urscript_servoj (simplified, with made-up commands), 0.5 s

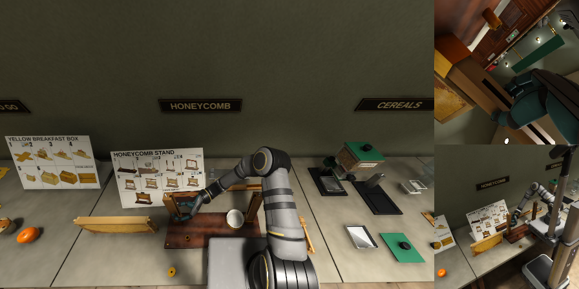R joints 4 63 29 107 -124 -75 -66, 276 329 144, -2 100 0, -100 -2 1, 24, tips 13 20 104, 20 57 105, 5 57 106. Torso joints 589. Base. Head 0 45. Camera 21 159 784, 71 0 -71, 0 -100 0
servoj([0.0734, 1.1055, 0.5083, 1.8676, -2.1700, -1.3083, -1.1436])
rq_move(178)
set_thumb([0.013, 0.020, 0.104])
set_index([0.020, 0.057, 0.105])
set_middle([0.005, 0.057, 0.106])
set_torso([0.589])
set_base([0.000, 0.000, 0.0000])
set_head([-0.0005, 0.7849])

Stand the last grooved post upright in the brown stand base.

servoj([0.0723, 1.1076, 0.5070, 1.8660, -2.1699, -1.3066, -1.1426])
rq_move(158)
set_thumb([0.013, 0.017, 0.105])
set_index([0.021, 0.061, 0.106])
set_middle([0.005, 0.061, 0.106])
set_head([-0.0019, 0.7842])
